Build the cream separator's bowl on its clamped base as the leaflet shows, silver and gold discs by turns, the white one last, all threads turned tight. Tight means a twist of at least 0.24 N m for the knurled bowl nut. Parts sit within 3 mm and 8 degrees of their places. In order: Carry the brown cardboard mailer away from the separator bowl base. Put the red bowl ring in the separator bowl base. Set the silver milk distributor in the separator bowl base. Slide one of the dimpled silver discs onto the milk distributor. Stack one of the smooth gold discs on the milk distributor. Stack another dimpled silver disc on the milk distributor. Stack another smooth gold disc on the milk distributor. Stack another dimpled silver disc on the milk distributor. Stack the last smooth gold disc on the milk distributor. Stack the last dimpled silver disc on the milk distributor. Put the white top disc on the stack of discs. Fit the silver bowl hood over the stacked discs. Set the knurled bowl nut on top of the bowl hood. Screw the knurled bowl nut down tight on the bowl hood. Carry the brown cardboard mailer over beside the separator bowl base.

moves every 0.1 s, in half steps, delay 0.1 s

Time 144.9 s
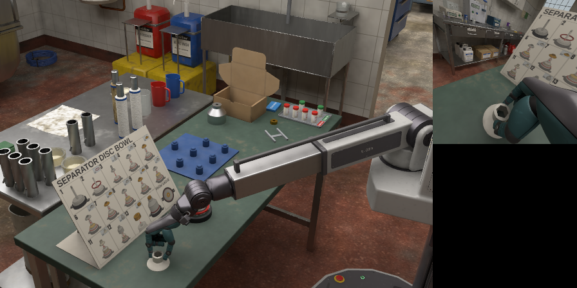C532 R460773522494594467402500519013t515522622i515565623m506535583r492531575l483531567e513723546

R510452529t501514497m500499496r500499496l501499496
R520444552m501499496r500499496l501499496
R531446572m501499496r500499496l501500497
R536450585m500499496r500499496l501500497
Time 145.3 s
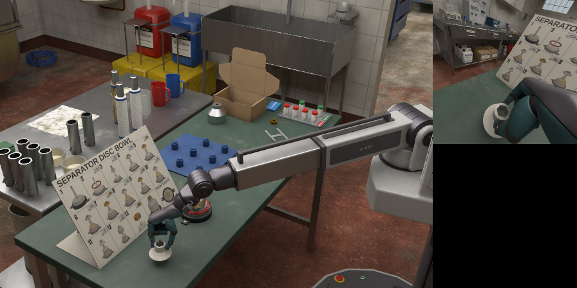C532 R462764527493594467402500519012t515522622i515566623m507534578r492529571l483530562e516716551

R536450587m500499496r500499496
R536452587t502514497m500499496r500499496l500501498
R534452587
R534452587m500500497r500500497l500501499
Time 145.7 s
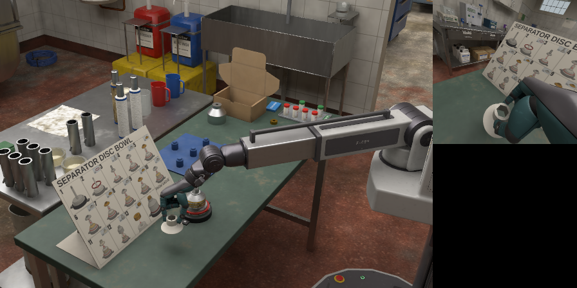C532 R470754545493594467402500519011t515523622i515566623m507532574r492528567l484530558e525706567

R534452585
R536452585
R536452587
R536454589i502486497m500500499r500501498
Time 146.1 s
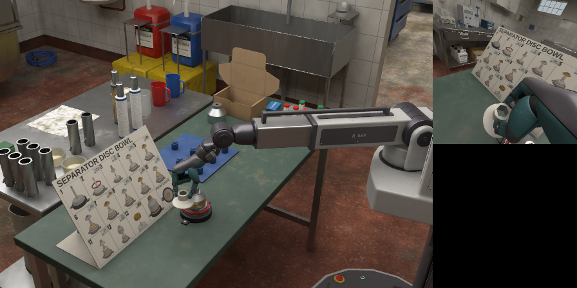C532 R478743564493594466402500519011t515523622i515566623m507532571r492528565l483531557e534697583

R532464584
R525504566
R517544543
R508556523
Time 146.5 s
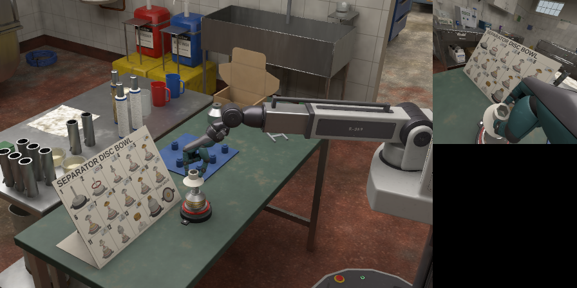C532 R486737581493594466402500519011t515523622i515566623m507532570r492529564l483531557e541693597

R501548510
R500528504
hold
hold
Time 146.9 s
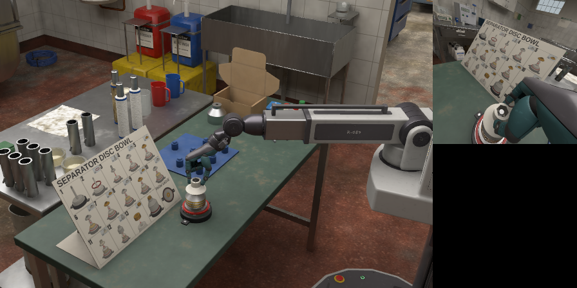C532 R487747583494594466402500519011t515523622i515566623m507532570r493529564l483531557e543701599

hold
R498502502
R498504502
R498506502
R500508502
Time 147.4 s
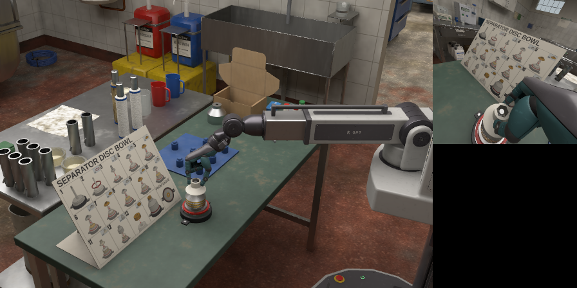C532 R487748583494594467402500519011t515523622i515566623m507532570r493529564l483531557e542701599

R500508502
R500508502
R500510502
R500512502
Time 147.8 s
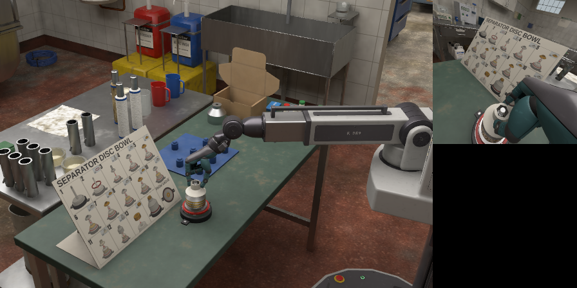C532 R487750583494594467402500519011t515523622i515566623m507532570r493529564l483531557e542703599

R500514502
R500514502
R500510504
hold
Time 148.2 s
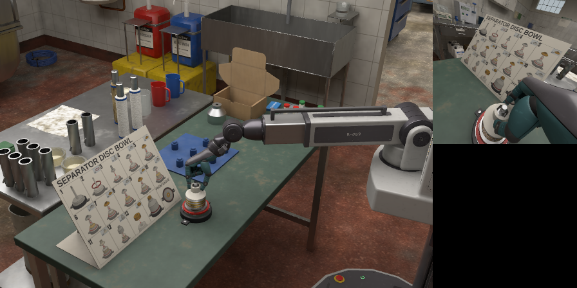C532 R487753583494594467402500519011t515523622i515566623m507532570r493529564l483531557e542705599

hold
hold
Rt500507499i501493499
Rt499500500i500499500r499500500
Rt500499500i500501500r499500500
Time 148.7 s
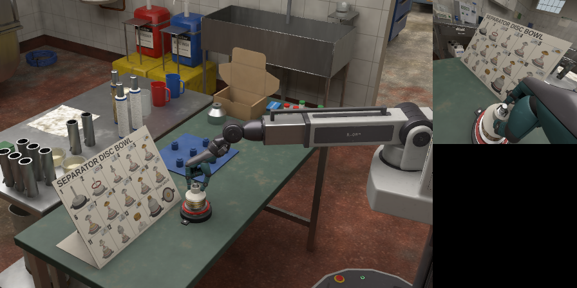C532 R487753583494594467402500519012t515522622i515567623m507532570r492529564l483531557e542706599

Rr501500500
Rt500499500i500501500r501500500
hold
Rt500496500i500504500
Rt500497500i500503500
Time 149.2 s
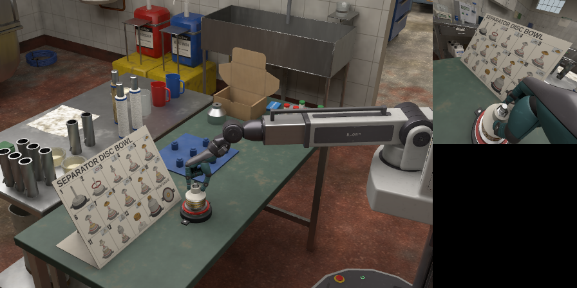C532 R487753583494594467402500519014t515521622i515568623m507532570r493529565l483531557e542706599

Rt500499500i500504500m500500503r499500503l500500502
Rt500501500i500503500m500499507r499499505l500499505
Rt500502500i500503500m499502510r499501508l499501507
Rm499502506r499502507l499500505
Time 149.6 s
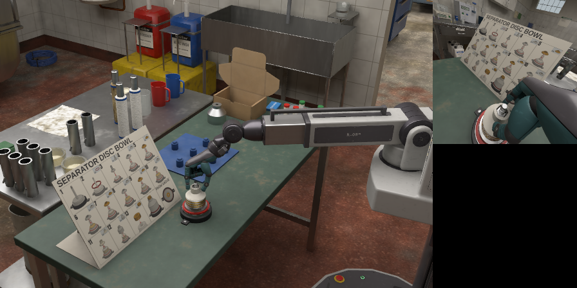C532 R487753583494594467402500519019t515518622i515572623m507532572r493529567l483531558e542706599

R500490502m500501504r499501504l499502508
R500474502m500501503r499502504
R500460502m500501503r500501503l500501502
R498450502m500501503r500501502l500501502
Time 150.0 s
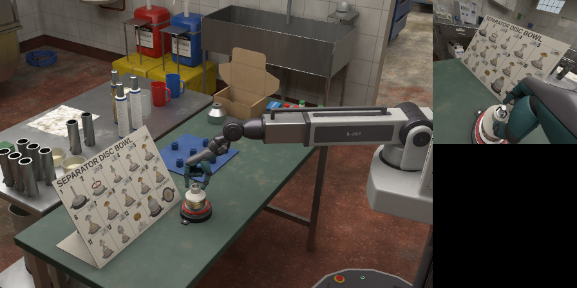C532 R487751583494594467402500519019t515520622i515575623m507533580r491530575l482531567e542704599

R500450502m500501503
R500460502m500501503l500500503
R500476502m500501503l500500501
Rm500501503l500500501
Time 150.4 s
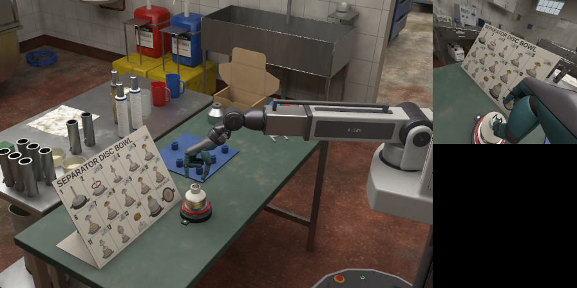C532 R487741583494594467402500519019t515520622i515575623m507535584r491531578l482533569e542695599

hold
R500500502
hold
Rt500499500i500502500m499501501l501500501
Rt500493501i501509500m499506511
Rt500483502i502518499m498523527
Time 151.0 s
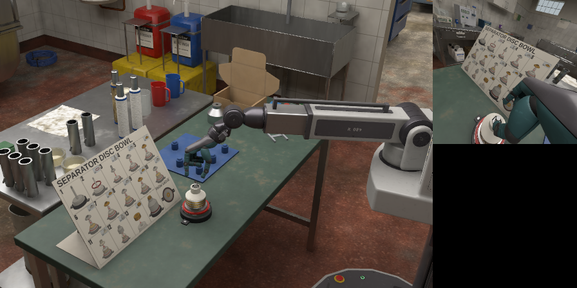C532 R487739583494594467402500519020t515520622i515575623m507536587r491531578l481532570e542694599

Rt500477501i505523497m499551534
Rt500478499i506520496m501558523
Rt500485498i506512497m502539509
Rt500493498m502523499
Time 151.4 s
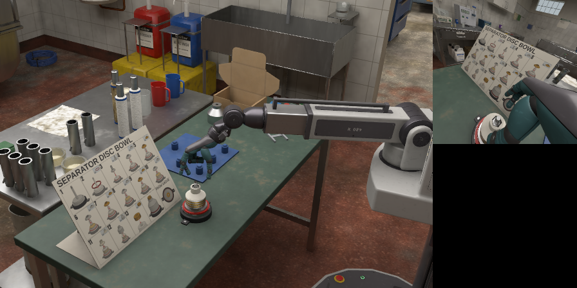C532 R487739583494594467402500519078t515497624i520599620m505582623r491531578l482532570e542694599

hold
Rm500506499
R499500514500502500500t500503500i500497501m500495500
R502500532500504500500t500506500i500494502m500490500
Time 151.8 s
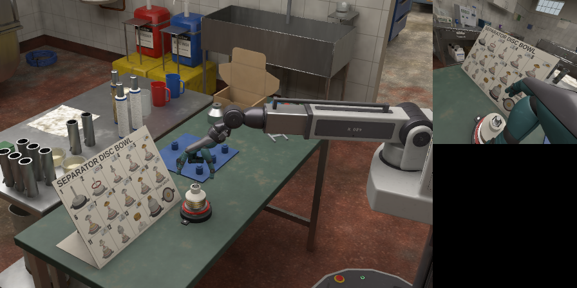C532 R487739583494594467402500519093t515491622i523604619m507605623r491531578l482532570e542694599

R506502559502506498500t500509500i500491503m500488500
R508504585504508498500t500510500i500490503m500489500
R509504603506510498500t500511500i500490502m500494500
R510506611506510496500t500510500i500492501m500495500
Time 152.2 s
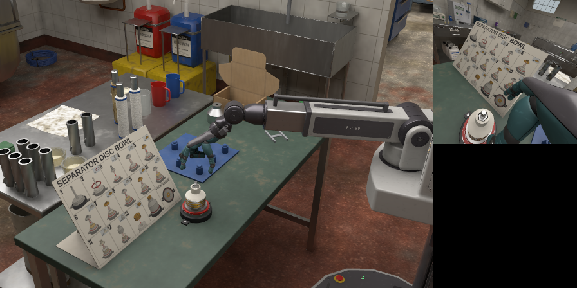C532 R488740595493595468403501524078t515500622i523595622m507592623r491531578l482532570e544694607

R510506611506510496500t500503500i500496500m500495500
R510506613506512496500t500501500i500497500m500496500
R510504615506512496500t500501500
R510504613506512496500t500503500
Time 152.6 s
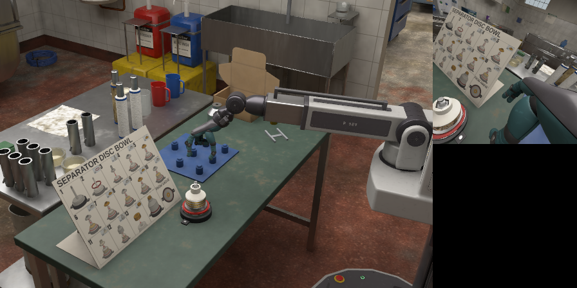C532 R490741619493596473405502531064t515507622i523587623m506586623r491531578l482532570e546695623

R510506611508512497500t500502500i500497500m500498500
R510506613508512497500t500507500i500495501m500496500r500499496l501500498
R510506615506510496500t500501500i501500500m500501500r500500499l500500501
R508506611506510496500i500502500m500502500l500500501
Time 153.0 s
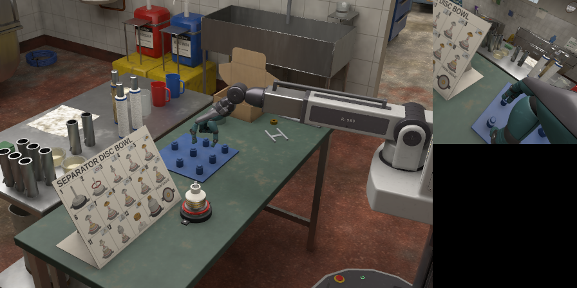C532 R493742644493597478408503540057t515511622i523583623m506583623r491531578l482532570e547695640

R508506611506512496500r500500501
R510504611506512496500i500501500
R510504611508512497500t500499500
R510506609508510499500
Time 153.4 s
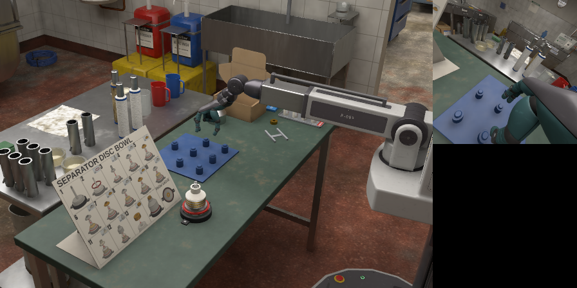C532 R496744668494598482412503547059t515511622i524585623m506585623r491531578l482532570e547695657

R510506611506510498500
R510506611506512496500
R510506611508512497500
R510506611508512497500
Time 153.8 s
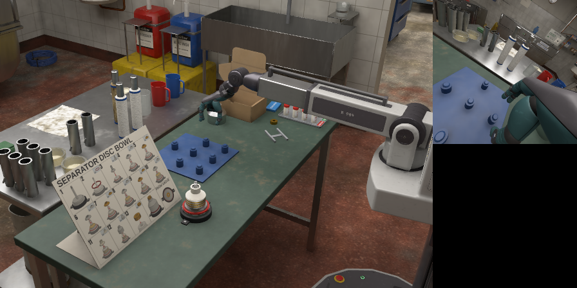C532 R498745692495599487416503554060t515510622i524585623m506585623r491531578l482532570e547695674

R508506609506512496500
R508506609506512496500
R510506611506510496500
R510506613508510497500
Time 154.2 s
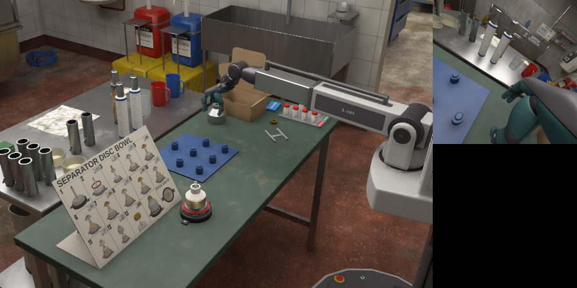C532 R501746717497600492421502562060t515510622i524585623m506585623r491531578l482532570e546696692

R508506611508512497500
R508506609506512498500
R509506603506510498500
R508504589506510496500
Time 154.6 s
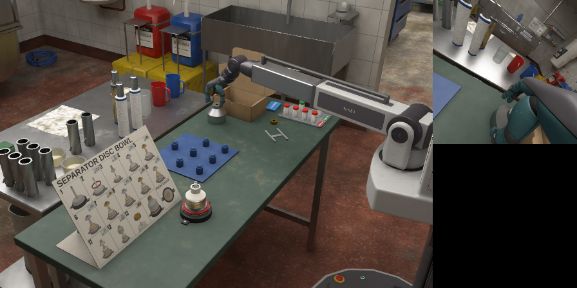C532 R503747741498600496427501568060t515510622i524585623m506585623r491531578l482532570e546697711

R505502565504508498500
R505500544504504498500
R502500522
R499500508502502500500
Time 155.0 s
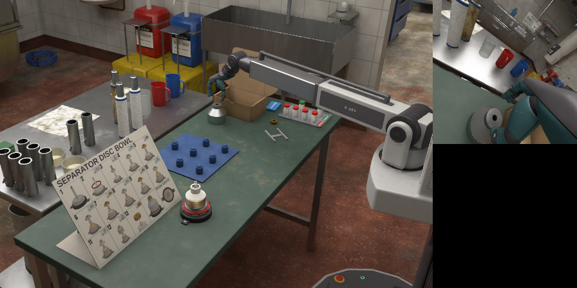C532 R505748757500600499430501572060t515510622i524585623m506585623r491531578l482532570e545698722

hold
hold
hold
hold
hold
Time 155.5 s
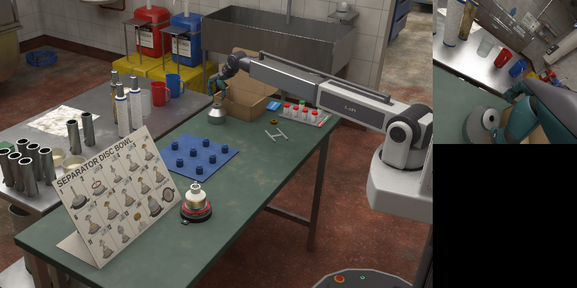C532 R505748758500600500431500572060t515510622i524585623m506585623r491531578l482532570e545698723

R500500498
hold
R498500498
hold
hold
